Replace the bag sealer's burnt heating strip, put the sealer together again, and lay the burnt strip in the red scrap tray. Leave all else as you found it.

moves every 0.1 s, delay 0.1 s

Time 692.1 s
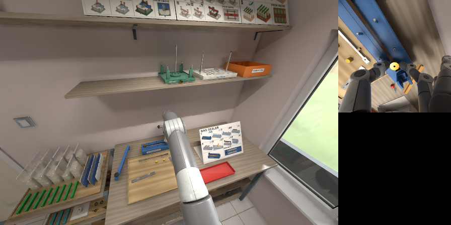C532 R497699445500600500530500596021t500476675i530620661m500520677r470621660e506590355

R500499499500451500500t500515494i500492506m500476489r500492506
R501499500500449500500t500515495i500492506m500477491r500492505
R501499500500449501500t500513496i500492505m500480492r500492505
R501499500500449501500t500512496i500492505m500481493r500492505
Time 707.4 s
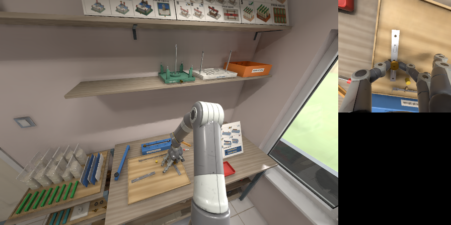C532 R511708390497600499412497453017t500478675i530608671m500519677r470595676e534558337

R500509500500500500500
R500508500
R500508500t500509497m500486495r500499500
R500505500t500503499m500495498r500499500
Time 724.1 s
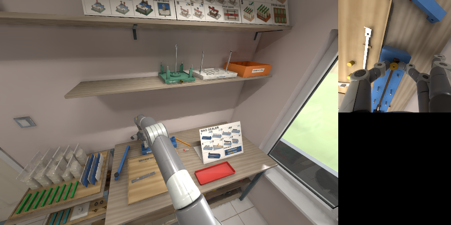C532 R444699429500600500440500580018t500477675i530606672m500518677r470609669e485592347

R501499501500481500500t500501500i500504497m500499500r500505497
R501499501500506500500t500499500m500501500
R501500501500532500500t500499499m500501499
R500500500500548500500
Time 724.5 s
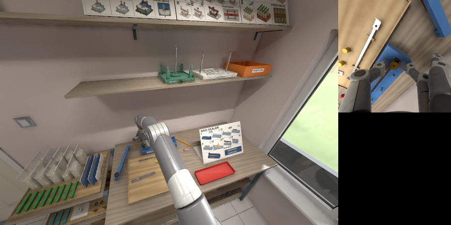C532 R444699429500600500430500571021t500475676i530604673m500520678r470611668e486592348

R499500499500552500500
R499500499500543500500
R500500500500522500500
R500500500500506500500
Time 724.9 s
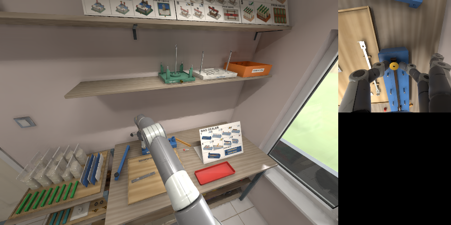C532 R444699429500600500490500600023t500475675i530604673m500521677r470612667e483592346

hold
hold
R500500500500522500500
R501500500500541500500t500500501i500518487m500503501r500513489
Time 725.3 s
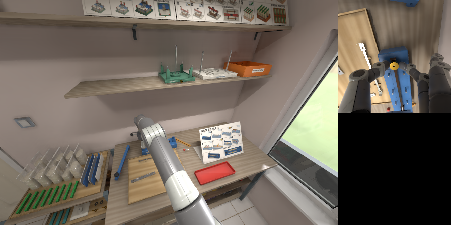C532 R444699429500600500498500600023t500475675i530604673m500521677r470612667e482592346

R500500500500530500500t500502501i500521484
R500500500500507500500
R501500500500480500500t500501500m500497500r500504497
R501500500500458500500t500507497i500502498m500486495r500496503
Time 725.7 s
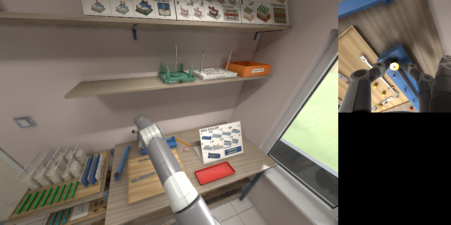C532 R444699429500600500527500596024t500476676i530621661m500523678r470624657e480593345

R500499500500450500500t500514494i500497502m500476490r500493506
R500499500500449500500t500515494i500493506m500476490r500493506
R500499500500449500500t500515495i500493505r500492506
R500499500500450500500t500513495i500496503m500480492r500493505
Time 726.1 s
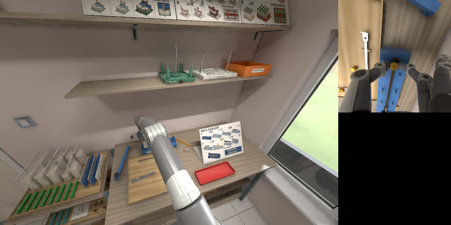C532 R444699429500600500452500588017t500477675i530614666m500518676r470618662e484592347

R500499500500465500500t500506498i500501500m500491497r500499501
Rt500499500m500501500r500505496
R500499501500515500500i500503498m500501500
R501499501500539500500
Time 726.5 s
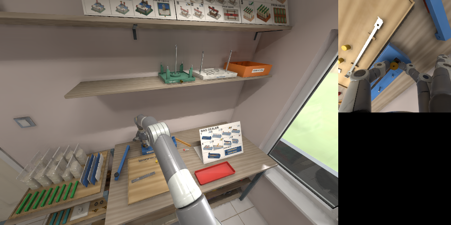C532 R444699429500600500423500564020t500476675i530613667m500519677r470617664e487592348

R500500500500549500500
R499500499500551500500
R499500499500551500500
R500500500500551500500m500499499
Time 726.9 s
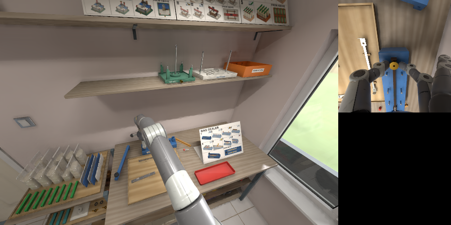C532 R444699429500600500488500599022t500475675i530615665m500520677r470619662e483592346

R500500500500538500500t500505499i500508493m500492498r500503497
R500500500500517500500t500511497i500504496m500482494r500497502
R500500500500491500500t500517494i500499501m500474489r500493505
R500500499500466500500i500492506m500476489
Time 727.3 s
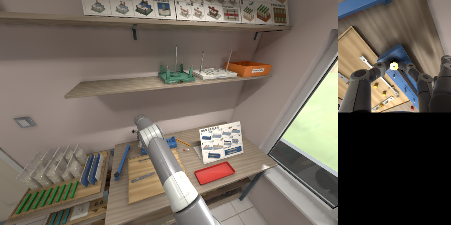C532 R444699429500600500531500595018t500477675i530619661m500518676r470618662e480593345

R500500499500451500500m500477490r500492505
R501500500500448500500t500514495i500492506m500479492r500492505
R501500500500449500500t500512496i500492505m500481493r500492505
R501500500500449500500i500492505m500483493r500494504
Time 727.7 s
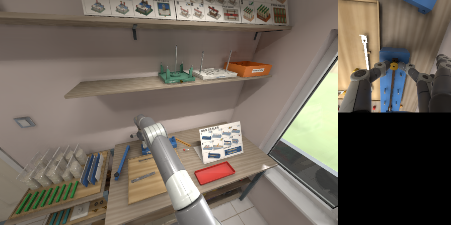C532 R444699429500600501459500591017t500477675i530611668m500518677r470608668e483592346

R501500501500458500500t500507498i500498501m500489496r500498501
R501500501500479500500t500501499i500505497m500498499r500503498
R501500501500503500500t500499500i500506496m500501500r500504497
R501500501500530500500t500498500m500502500
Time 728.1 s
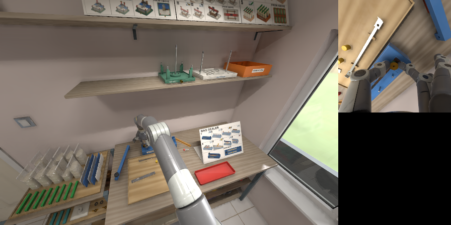C532 R444699429500600501424499565020t500476675i530610669m500519677r470607669e487591348

R500500501500547500500t500499500
R499500500500551500500
R500500500500552500500
R500500500500551500500
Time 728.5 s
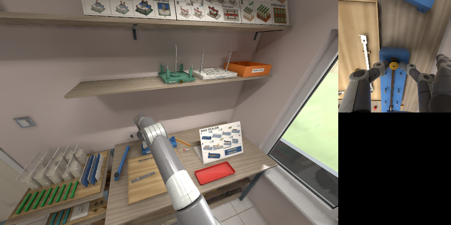C532 R444699429500600500490500600023t500474675i530611668m500520677r470608668e482592346

R500500499500545501500t500504500i500513489m500500501r500516489
R500500500500526501500t500503499i500512491m500495499r500515490
R500500500500502500500t500510497i500504497m500484494r500506497
R500500500500475500500t500516494i500492506m500474488r500493505
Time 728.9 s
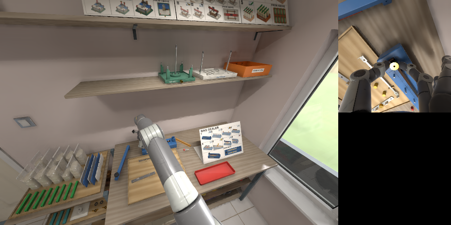C532 R444699429500600500532500595021t500476675i530622659m500520677r470622659e480592345

R500500500500455500500i500492506m500475489r500492506
R501499500500449500500i500492506m500476490r500492506
R501499500500449500500t500514495i500492505m500477491r500492505
R501499500500449500500i500492505m500478491r500492505
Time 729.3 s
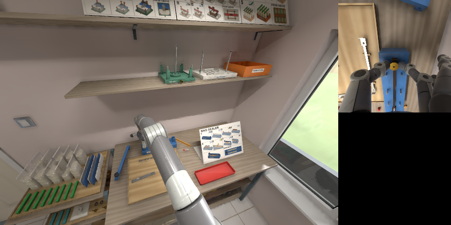C532 R444699429500600500467500594018t500477675i530612667m500518677r470613666e483592346

R501499500500452500500t500511496m500483493
R501499501500470500500t500504499i500502499m500493498r500502499
R501499501500492500500t500499500i500505497m500501500r500506497
R501500501500520500500t500499500m500501500r500505497
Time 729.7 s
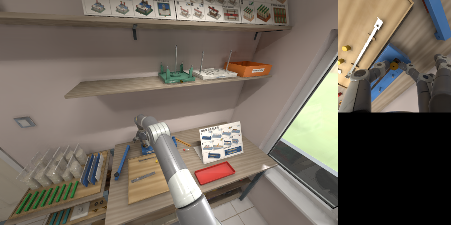C532 R443699429500600500421500561020t500476675i530608669m500519677r470609669e487592348

R501500501500543500500
R500500500500550500500
R499500499500551500500
R499500499500551500500
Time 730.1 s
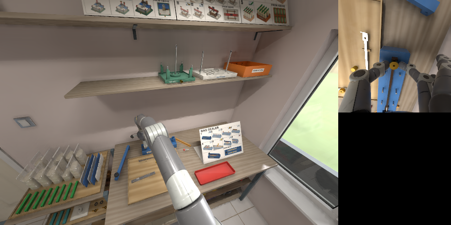C532 R444699429500600500472500596022t500474675i530611667m500520677r470612667e484592347

R500500500500550500500t500499500i500513490m500501500r500513490
R500500500500535500500t500507498i500510493m500490497r500509493
Rt500514496i500501499m500479492r500499500
R500500500500485500500t500518493i500493506m500473488r500493506
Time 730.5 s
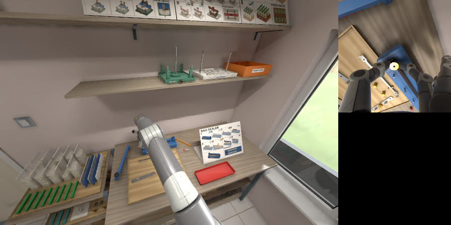C532 R444699429500600500533500594019t500476675i530621660m500519677r470621660e480593345

R500499500500461500500t500513496i500492506m500480492r500492506
R500499500500450500500t500511497i500492506m500483494r500492505
R501499500500449500500t500511496i500492505
R501500500500449500500t500512496i500492505m500482493
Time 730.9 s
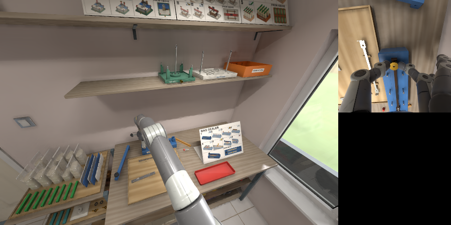C532 R444699429500600500474500597018t500477675i530611668m500518677r470607671e483592346

R501500500500449500500t500510496i500494504m500484493r500503498
R501500500500461500500t500505498i500499500m500492497r500503498
R501500501500483500500t500501500i500504498m500500501r500502499
Rt500499500m500501500
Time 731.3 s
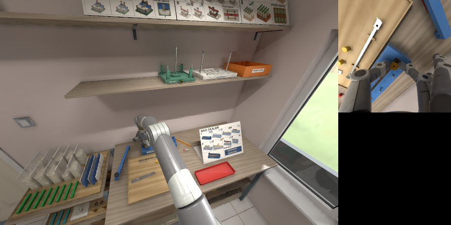C532 R444699429500600500421500562018t500477675i530605672m500518677r470603673e487592348

Rt500498500m500502500
hold
R500500500t500499500i500501499m500502500r500502499
Rt500499500i500503498r500503498
R500500499500512500500i500504497
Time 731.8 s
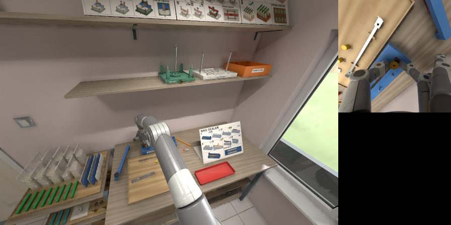C532 R444699429500600500421500561023t500474675i530610669m500521677r470605672e487592348

R500500500500534500500t500501500i500505496m500502500r500509494
R499500500500548500500t500500501i500505496r500511492
R499500499500551500500i500513490m500502500r500509494
R500500500500551500500i500514489r500506495
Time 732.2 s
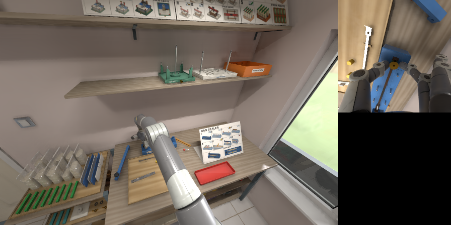C532 R444699429500600500456500590025t500474676i530610669m500523678r470611668e485592347

R500500500500551500500r500506495
R500500500500542500500t500502499i500507494m500499500r500510491
R500499500500522500500t500507498i500501499m500491498r500506495
R500499500500497500500t500514495i500496503m500481493r500497502
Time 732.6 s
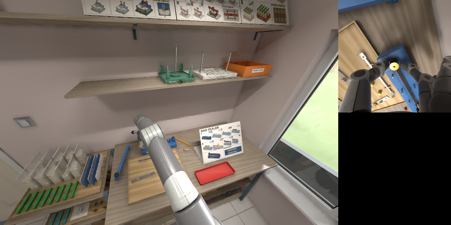C532 R444699429500600500528500596026t500474676i530623658m500524678r470619662e480593345

R500500500500470500500t500519493i500492507m500473489r500492506
R500500500500453500500t500516494i500492506m500477490
R501499500500448500500i500492506m500479491r500492506
R501499500500448500500t500514495i500491506m500481493r500492505
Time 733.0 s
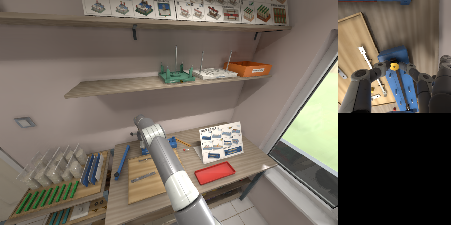C532 R444699429500600500493500600018t500478675i530618663m500519677r470615664e482592346

R501499501500449500500t500513495i500497502m500482493r500492505
R501499501500455500500t500509497m500488496r500496502
R501499501500474500500t500503499i500505497m500496499r500503499
R500499501500498500500t500499500m500501500r500505497
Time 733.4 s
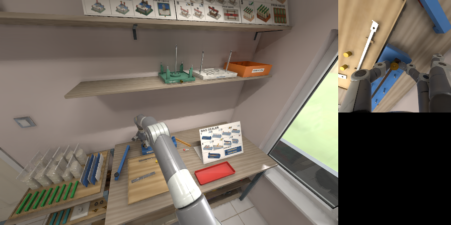C532 R444699429500600500425500567019t500477675i530605672m500519677r470607670e487592348

R500500501500525500500t500498500m500501500
R500500501500545500500
R500500500500551500500r500501499
R500500500500551500500
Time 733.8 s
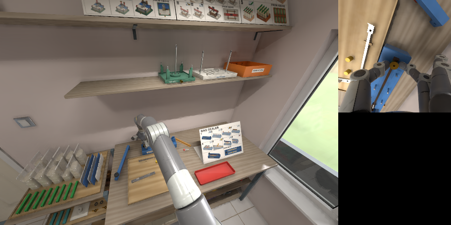C532 R444699429500600500449500586022t500475676i530609670m500521677r470611667e485592347

R499500500500551500500t500501499
R500500500500548500500t500502500i500512490m500499500r500513490
R500500499500530501500t500509497i500513490m500488496r500508494
R501500500500507500500t500515495i500507494m500478491r500499501
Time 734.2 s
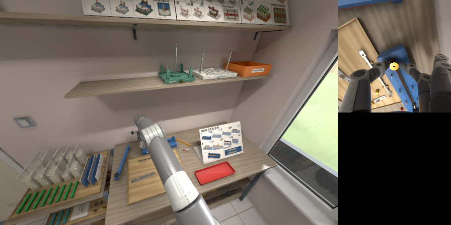C532 R444699429500600500524500597023t500475675i530611668m500521677r470615665e481593345

R500500500500480500500t500517494i500499500m500474489r500492506
R500499500500458500500t500515494i500494504m500478490r500492506
R500499500500449500500t500514495i500496503m500479492r500492505
R500499500500449500500t500513496i500499501m500481493r500492505
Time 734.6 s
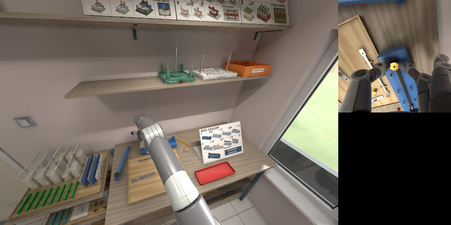C532 R444699429500600500500500600017t500477675i530610669m500518676r470613666e482592346

R501499500500449500500t500512496m500483493r500492505
R501500500500450500500t500511496i500501499m500485494r500493504
R501500501500466500500t500505499m500493498r500499500
Rt500499500i500499500m500501500r500505497
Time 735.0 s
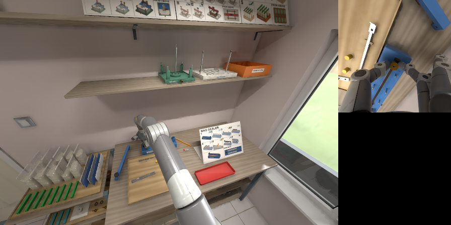C532 R444699429500600500429500570018t500477675i530608670m500518677r470604671e487592348

R500500501500514500500t500498500i500499501m500502500
R500500501500538500500i500500501r500504498
R500500500500550500500
R499500499500552500500
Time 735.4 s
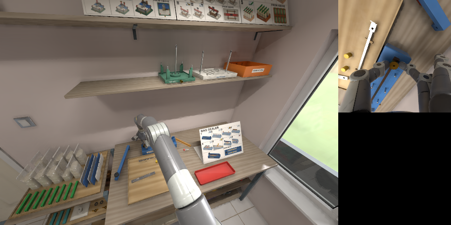C532 R444699429500600500441500581023t500474676i530608670m500521677r470609669e486592348

R500500499500552500500
R500500500500551500500
R500500500500538500500t500502500i500518486m500498500r500515489
R500500500500517500500t500509497i500515488m500486495r500510493
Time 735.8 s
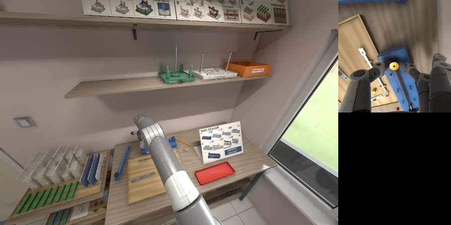C532 R444699429500600500518500598023t500474675i530606671m500521677r470609669e481593345

R500500500500491500500t500516494i500508494m500476490r500501500
R500500499500465500500t500517494i500496503m500474489r500492506
R500499499500451500500i500492506m500476490
R501499500500448500500t500514495i500492506m500477491r500494504
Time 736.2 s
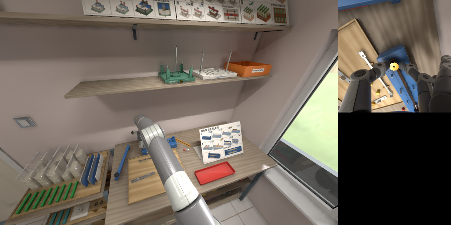C532 R444699429501600500509500600018t500477675i530618663m500519677r470615665e482593345

R501499500500449500500t500513496i500492505m500479492r500493505
R501499500500449500500t500512496i500492505m500481493r500492505
R501499501500458500500t500508498i500497502m500488496r500497502
R501500501500479500500t500502499i500504498m500498499r500503498
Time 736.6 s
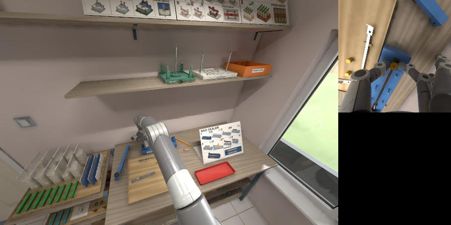C532 R444699429500600500434500575018t500477675i530607670m500518677r470607671e486592348

R501500501500503500500t500499500i500506496m500501500r500506496
R501500501500529500500t500499500m500502500
R500500501500547500500
R499500500500552500500
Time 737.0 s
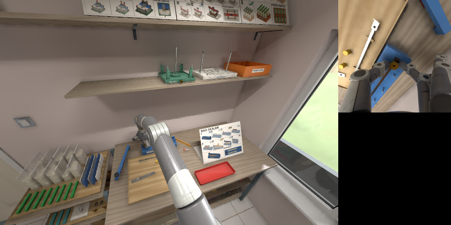C532 R444699429500600501435500576021t500475675i530609669m500520677r470610669e486592348

R499500499500552500500t500500499i500503498
R499500499500551501500i500503498
R500500500500546501500t500499500i500517486m500501500r500514489
R501500500500526500500t500507499i500515488m500490497r500511492
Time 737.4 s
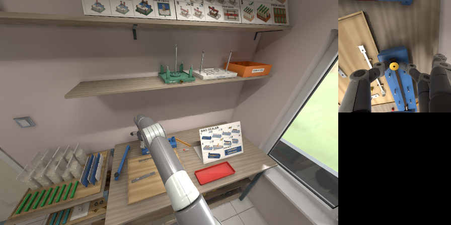C532 R444699429500600500510500599023t500475675i530608670m500521677r470610668e482592345

R501500500500502500500t500514496i500509493m500479492r500502498
R500500500500475500500t500518493i500499500m500473488r500495504
R500500500500455500500t500516494i500495504m500475489r500492506
R500499500500449500500i500495504m500477491r500492506
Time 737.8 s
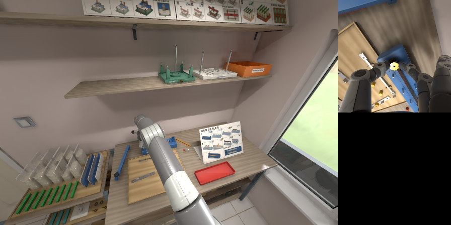C532 R444699429500600500516500599018t500477675i530615665m500518677r470617664e482592345

R500499500500452500500t500513495i500497502m500480492r500492505
R500499501500471500500t500513496m500482493r500492505
R500499501500491500500t500512496m500483493r500493504
Rt500511496i500498501m500484494r500493504
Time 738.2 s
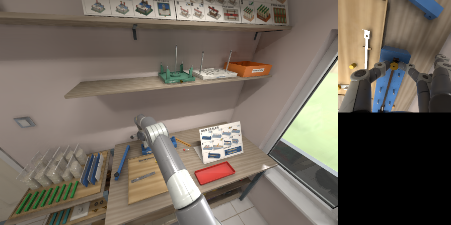C532 R443699429500600500452500588018t500477675i530609670m500518677r470606671e485592347

Ri500497502m500485495r500494503
R501500500500497500500t500510497i500496502m500487495r500495502
R501500500500478500500i500496502r500496502
R500500501500461500500t500507498i500499501m500490497
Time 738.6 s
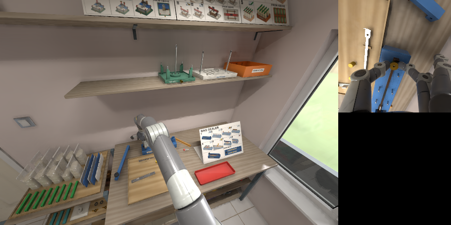C532 R444699429500600500450500587018t500477675i530606671m500518677r470600674e485592347

R500500501500471500500t500503499i500502499m500496499r500501500
R500500501500493500500t500499500i500502499m500501500r500502499
R500500500500520500500t500498500m500502500
R500500500500542500500i500505497m500502500
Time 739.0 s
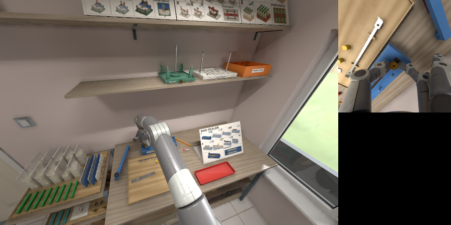C532 R444699429500600500422500562020t500476676i530604673m500519677r470599675e487592349

R500500500500551500500
R500500499500552500500i500504497
R500500500500551500500i500501499
R500500500500550500500t500501500i500512491r500518489
